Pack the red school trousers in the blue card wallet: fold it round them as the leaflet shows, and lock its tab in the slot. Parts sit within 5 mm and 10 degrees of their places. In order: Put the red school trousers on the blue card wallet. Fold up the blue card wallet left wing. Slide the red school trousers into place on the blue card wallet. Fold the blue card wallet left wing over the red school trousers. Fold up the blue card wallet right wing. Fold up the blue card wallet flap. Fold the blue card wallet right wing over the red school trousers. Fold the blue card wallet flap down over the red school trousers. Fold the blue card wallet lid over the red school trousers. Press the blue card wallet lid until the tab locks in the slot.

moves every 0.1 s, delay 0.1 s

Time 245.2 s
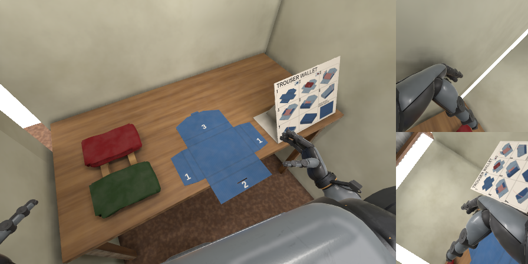C554 R575633331405484526527497596096t517487622i529606624m506607625r482607621e600595225 L391608279492516598599508507096t517513622i529394624m506393625r482393621e465592161

hold
Lm500502500
Lm500519499r501511502
Lm500544486r504542495
Li500501500m500556464r505563468
Lm500543457r504553450
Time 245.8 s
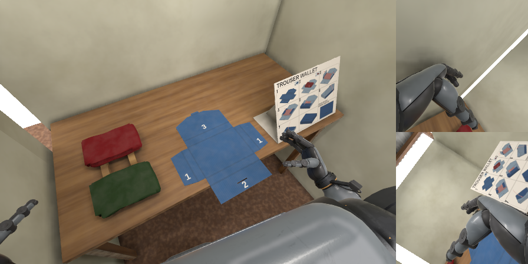C554 R575633331405484526527497596096t517487622i529606624m506607625r482607621e600595225 L391608279492516598599508507087t517513622i529394624m506425618r484421621e465592161

Lm500520468r501526455
hold
Lm500502493r500501493
Lm500500495r500499495
